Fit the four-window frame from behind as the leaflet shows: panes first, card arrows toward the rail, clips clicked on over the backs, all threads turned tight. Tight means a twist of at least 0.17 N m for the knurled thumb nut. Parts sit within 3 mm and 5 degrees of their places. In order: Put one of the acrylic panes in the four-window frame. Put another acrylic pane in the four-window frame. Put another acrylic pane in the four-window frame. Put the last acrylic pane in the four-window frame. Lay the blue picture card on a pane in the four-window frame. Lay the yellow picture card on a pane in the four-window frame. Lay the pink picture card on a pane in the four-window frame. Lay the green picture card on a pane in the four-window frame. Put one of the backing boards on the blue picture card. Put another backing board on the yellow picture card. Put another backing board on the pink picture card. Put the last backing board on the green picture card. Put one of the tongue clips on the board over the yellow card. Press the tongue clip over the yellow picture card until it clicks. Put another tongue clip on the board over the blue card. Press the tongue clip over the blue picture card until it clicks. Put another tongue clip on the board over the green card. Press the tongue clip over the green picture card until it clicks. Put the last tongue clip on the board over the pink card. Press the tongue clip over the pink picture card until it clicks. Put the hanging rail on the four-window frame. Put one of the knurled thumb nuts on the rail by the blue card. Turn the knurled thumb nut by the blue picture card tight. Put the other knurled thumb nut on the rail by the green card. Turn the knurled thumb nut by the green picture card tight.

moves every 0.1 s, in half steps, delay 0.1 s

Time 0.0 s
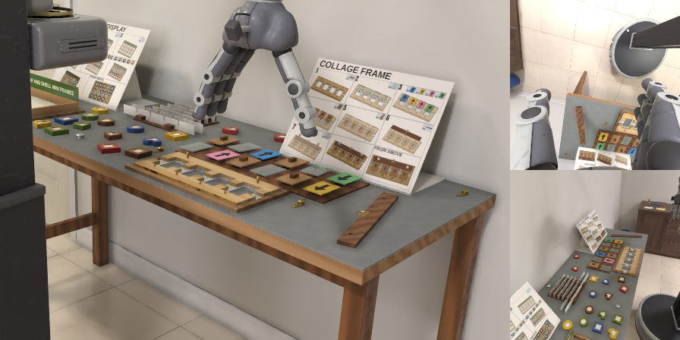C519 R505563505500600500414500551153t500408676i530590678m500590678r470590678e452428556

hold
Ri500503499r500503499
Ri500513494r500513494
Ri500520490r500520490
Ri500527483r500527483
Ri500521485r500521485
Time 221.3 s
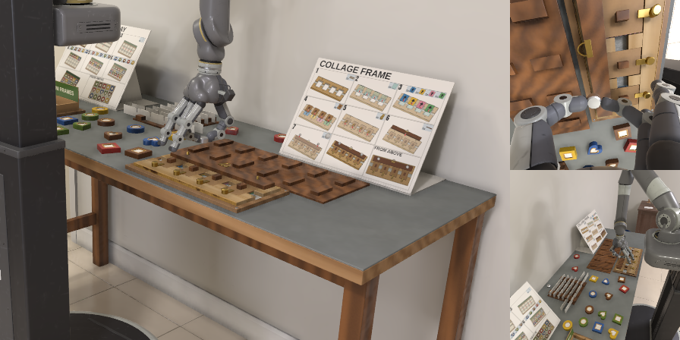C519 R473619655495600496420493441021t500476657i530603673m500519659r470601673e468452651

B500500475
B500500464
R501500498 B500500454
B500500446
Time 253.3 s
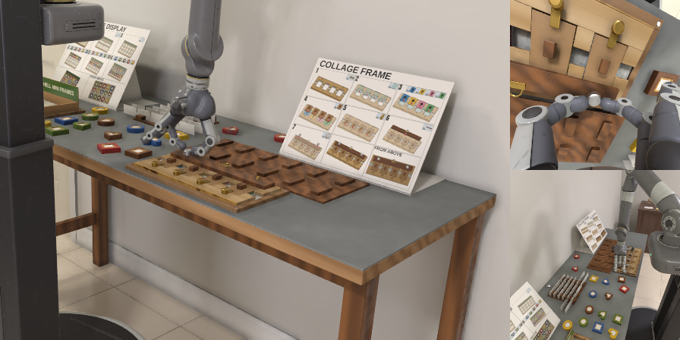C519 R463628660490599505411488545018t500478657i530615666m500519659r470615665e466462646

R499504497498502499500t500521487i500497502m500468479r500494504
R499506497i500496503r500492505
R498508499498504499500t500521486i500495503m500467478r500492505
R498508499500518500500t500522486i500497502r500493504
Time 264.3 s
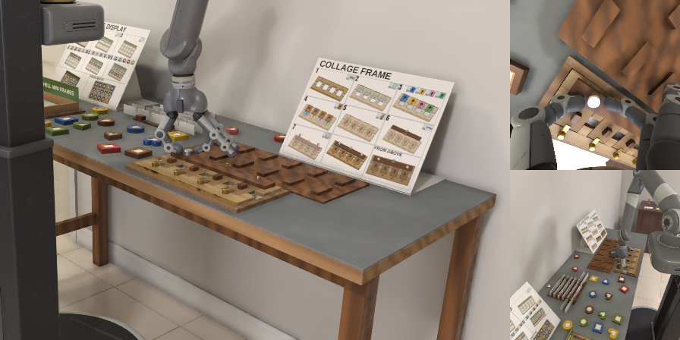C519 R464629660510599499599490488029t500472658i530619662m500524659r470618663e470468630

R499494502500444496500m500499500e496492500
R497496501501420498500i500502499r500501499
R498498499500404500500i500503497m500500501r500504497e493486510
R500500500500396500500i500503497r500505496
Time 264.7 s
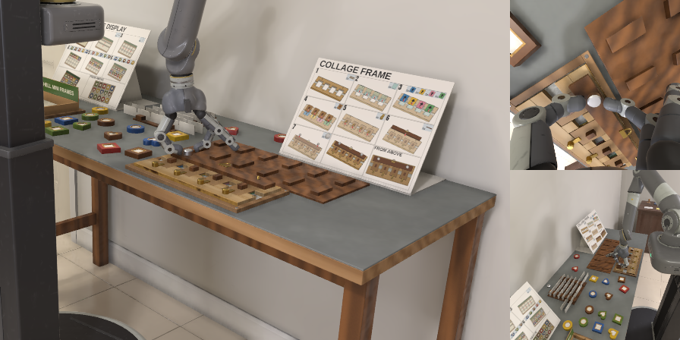C519 R463629660511599504593488536028t500473658i530622660m500524659r470619662e469466631

R500500500500398500500i500503497r500504496
R500500500500414500500r500503497
R500500500500436500500r500503497
R501500498500466500500i500505496
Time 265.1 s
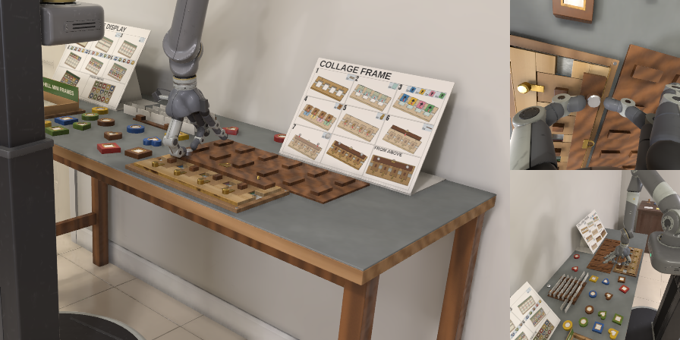C519 R463629660505599511542488590028t500473658i530620661m500524660r470621660e468463636

R500500500500490500500
R500500500
Rr500504496
Rt500504500m500496500r500503497
Rt500505500m500495500
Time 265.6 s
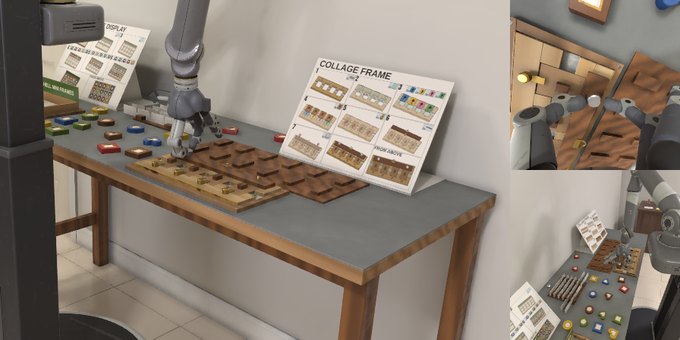C519 R463628660505599511538488592028t500473658i530625657m500524660r470622659e468463637

Rm500495500
Rt500499500m500495500r500503497
Rt500499500m500499499
Rt500508496i500497502m500485492r500501499
Rt500518490i500494505m500472482r500498501
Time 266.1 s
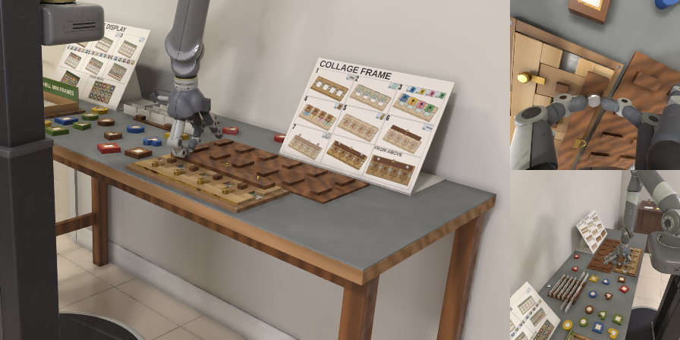C519 R463628660505599511538488592021t500475658i530624657m500519660r470621661e468463636

Rt500521487i500493506m500469478r500495504
Ri500492506m500469479r500495504
R500502500499500502500t500523486i500492506m500467477r500497503
R500506500497502501500i500492506m500466477r500498502
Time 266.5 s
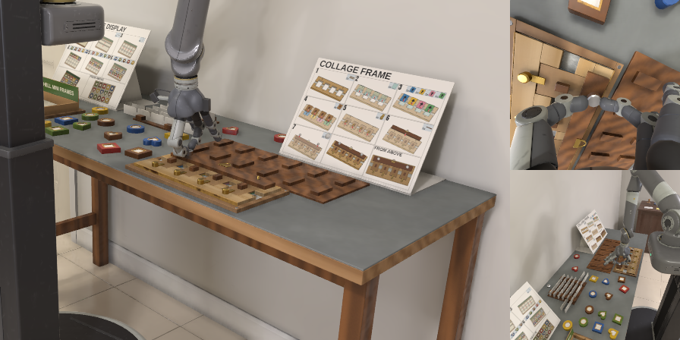C519 R463628660504599511538488592018t500477657i530614665m500518659r470612667e467462637

Ri500492505m500465476r500498501
R502508501499504502500t500524485i500492505r500497502
R500508500499516502500i500492505m500464475
R500508500500528500500i500492504
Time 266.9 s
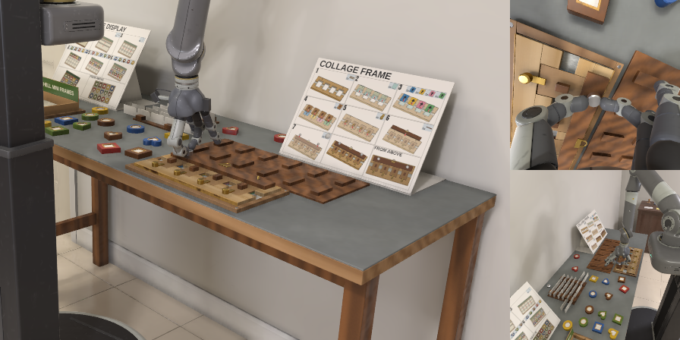C519 R463628660504599509541490591018t500478658i530606671m500518659r470607671e467462639

R502508501500546500500
R503508499500558500500t500524484i500495502m500463474e510514476
R504508497500554500500i500495502m500464475r500502499e511516474
R504508497502542501500e508514480
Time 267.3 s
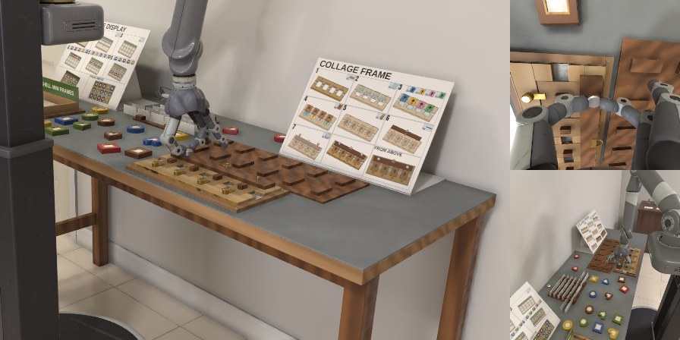C519 R463628661507599507569490572017t500478657i530598675m500518659r470606672e468463638

R504508497502526501500
hold
R504508497500506500500
hold
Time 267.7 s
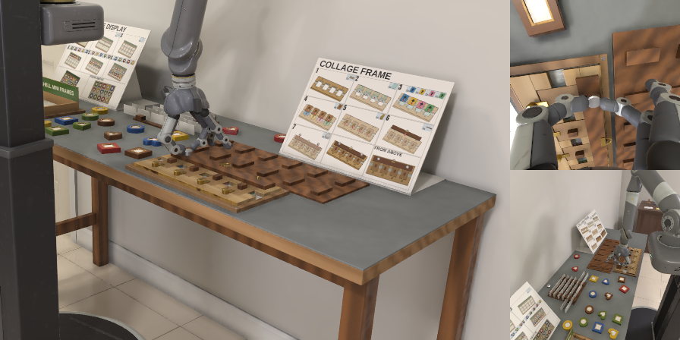C519 R463628661508599507577490562017t500478658i530595676m500518659r470608671e468463636

Rt500519488m500471482
Rt500507497m500489496
Rt500499500m500500501
Rt500498500m500502500
Rt500496500m500503500
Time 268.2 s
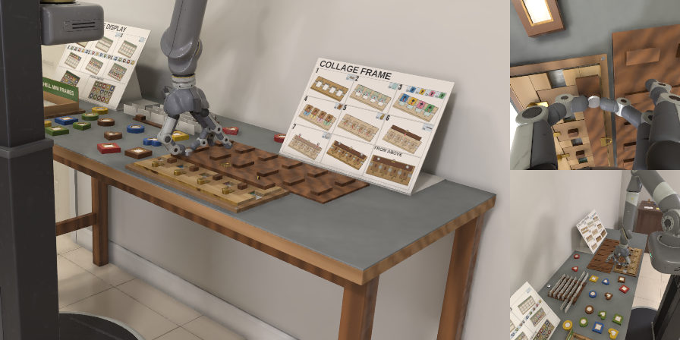C519 R463628661508599506578490562018t500477657i530595676m500518659r470608670e468463636

Rt500495500m500504501
R500504500t500495500i500514493m500506501r500508494
Rt500497500i500517491m500506501r500512491
Rt500499501i500517490m500503501r500512490
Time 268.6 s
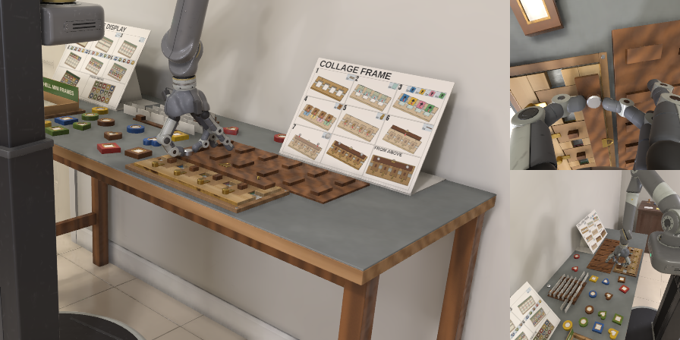C519 R464629660508599506579490561029t500472657i530606671m500524659r470614666e469465635

Ri500516489r500509493
Rt500501501i500513490r500506495
Rr500504496
Ri500503497
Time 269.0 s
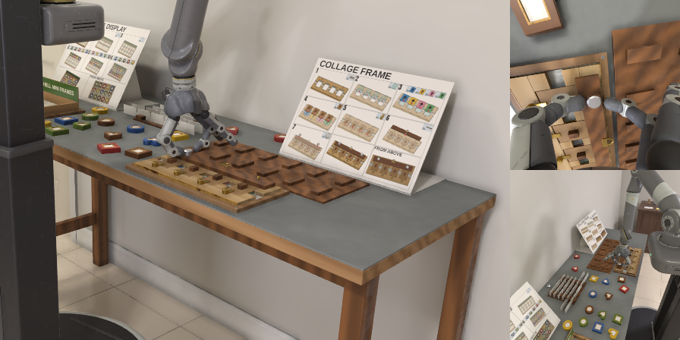C519 R464629660508599506579490561030t500472658i530621660m500525660r470624658e469464635

Rt500501500i500505496r500501499
Rr500503497
R502498501t500499500i500503497m500501500r500503497
R501480503r500505496
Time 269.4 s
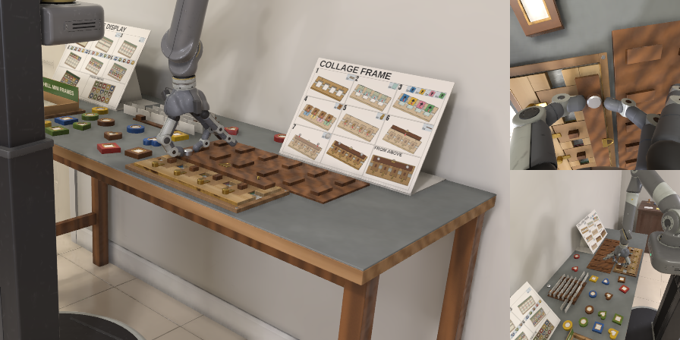C519 R464629660508599506579490561030t500473658i530625657m500525660r470620661e469464635

R498460508500496500500r500503497
R495452540498484499500r500505496
R494458578496470495500r500505496e454452598
R492476599496464495500e457472615
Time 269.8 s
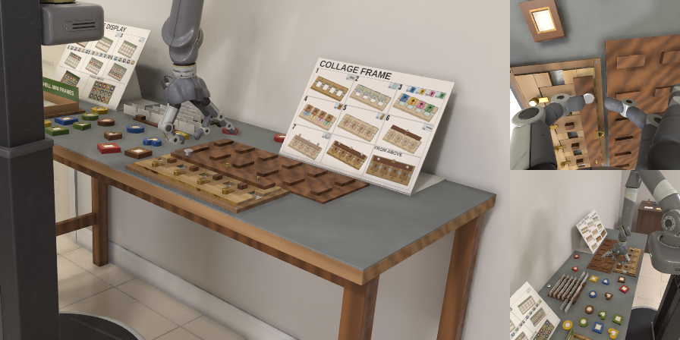C519 R463621666509599506573489567031t500472658i530624657m500526660r470621660e463456641

R491492601496462495500r500502498e456490621
R493500602496460495500e452498619
R491502601496460495500e444502613
R491500601496462494500e435502608
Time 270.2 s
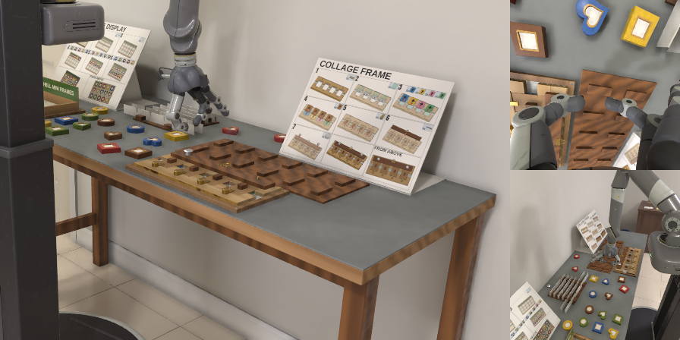C519 R462619692510599506546490588031t500472658i530624657m500526660r470625657e450453673

R492500604496460494500e426506604
R490500607496458494500e421510597
R489500613499456493500e415514591
R490500621500452491500e414518584
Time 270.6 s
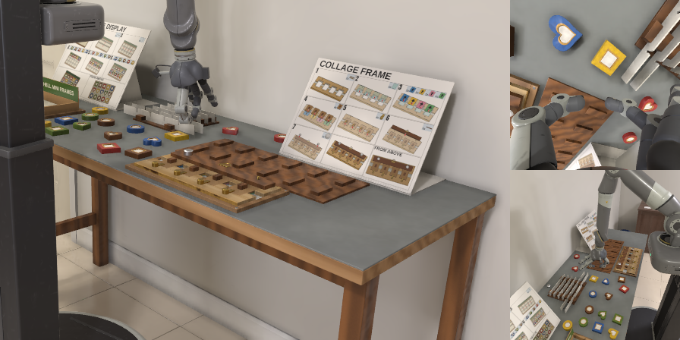C519 R460619712512599507520491598031t500472658i530624657m500526660r470625657e438454691

R490500625500450491500e420524573
R490500625500452491500e429528560
R491500623500452491500
R490500625502452492500
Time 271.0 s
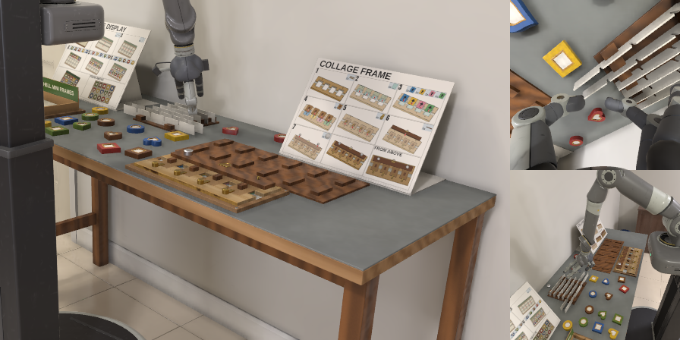C519 R458619740515598512482491598031t500472658i530624657m500526660r470625657e420459708

R488500624504452493500
R491502623504452493500
R492500622506452492500
R491500623508450493500
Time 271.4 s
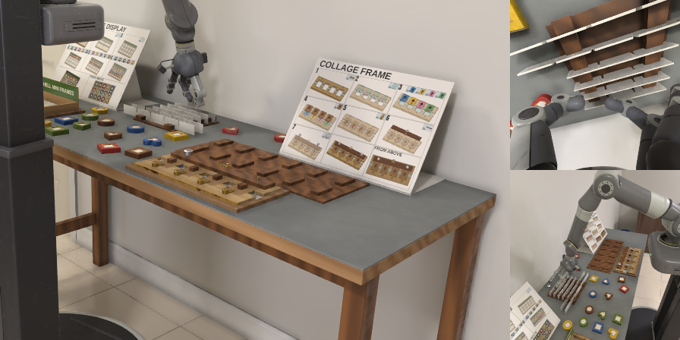C519 R456619771515597520443492582031t500472658i530624657m500526660r470625657e411469717

R498508618507458495500e506554523
R509522610505468496500
R513528588504480497500
R515528557
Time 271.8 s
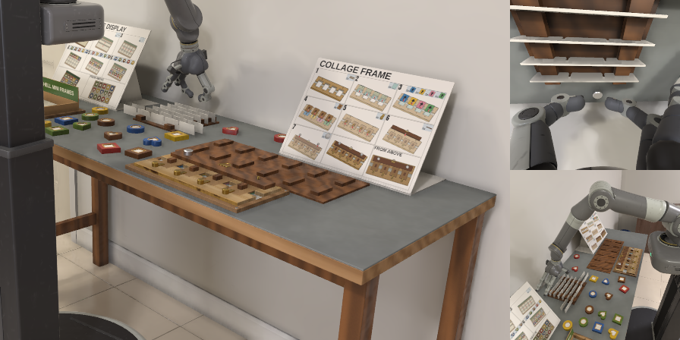C519 R457623795512596525424493564031t500472658i530624657m500526660r470625657e412484723

R514518530
R508510511
hold
hold
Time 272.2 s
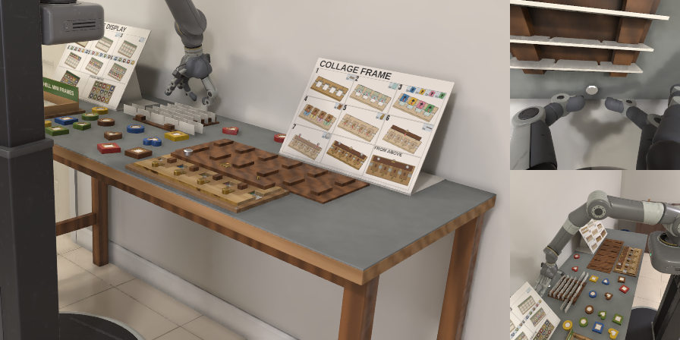C519 R459626799512596526423492564031t500472658i530624657m500526660r470625657e412489724

hold
hold
R503508504500504500500
R506520505500506500500
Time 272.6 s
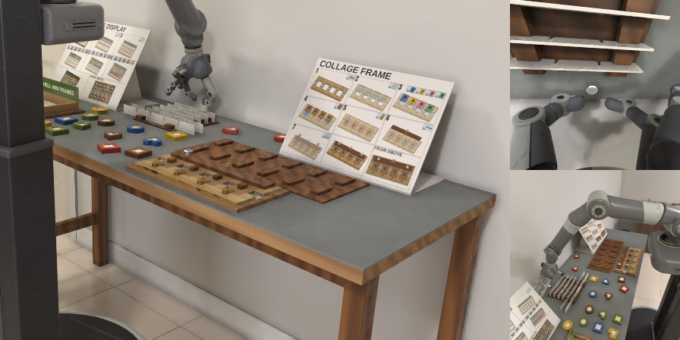C519 R459626800512596526424492565031t500472658i530624657m500526660r470625657e413490724

R508532506500506500500
R506538505500506500500
R503534504
R500526500
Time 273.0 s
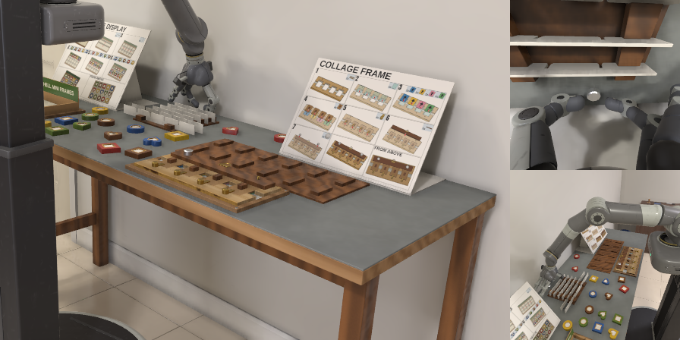C519 R460634801513596525427492568031t500472658i530624657m500526660r470625657e413498725

R500516500
R502506501
R500504500
hold
Rt500499501
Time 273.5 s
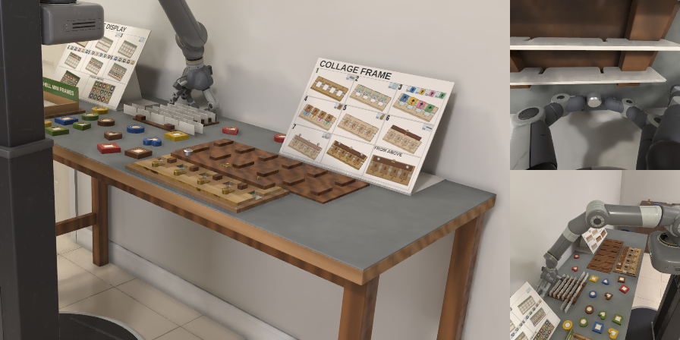C519 R461636801513596526427492568031t500472657i530624657m500526660r470625657e413499725

hold
Rt500503501m500496500
Rt500504501m500495500
Rm500495500
Rt500503500m500495500
Rt500503500m500495500
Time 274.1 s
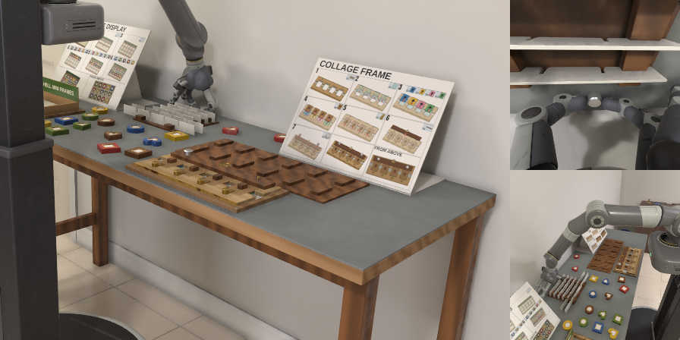C519 R461636801513596526427492568023t500475658i530624657m500521660r470625657e413499725

Rt500499500m500499499
Rt500500499i500495504m500497498r500495504
Rt500501499i500493506m500496498r500493506
R498502499t500503499i500492506m500495498r500493506
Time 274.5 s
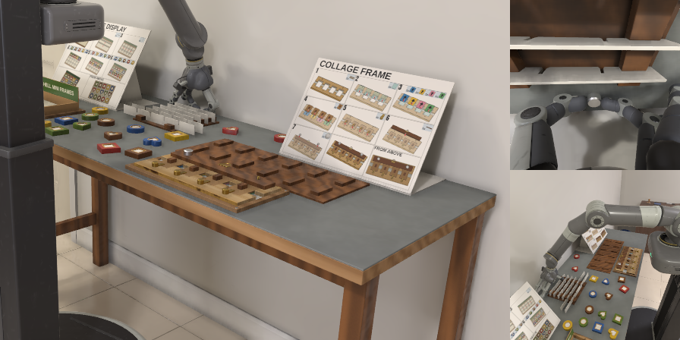C519 R461636801513596526427492568021t500475657i530621660m500520660r470621660e413499725

R498496499i500492506r500492506
R498488499i500492506r500492506
R500470500t500502500i500492505m500497499r500492506
R500452496i500493505r500494504
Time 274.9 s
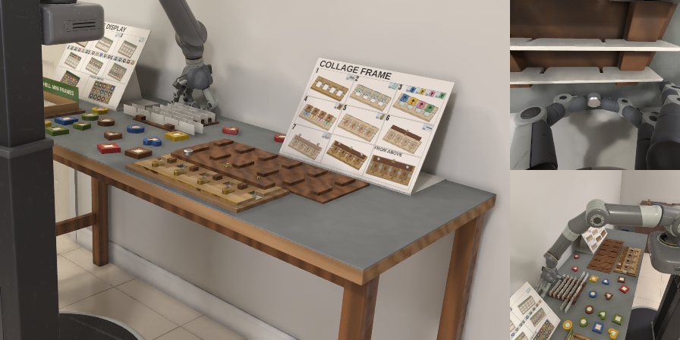C519 R460634801513596526427492568021t500476657i530612667m500519660r470613667e413498725

R501434476i500497502r500498501
R507426452i500501500r500501499
R516448416i500502499r500501499
R524482388
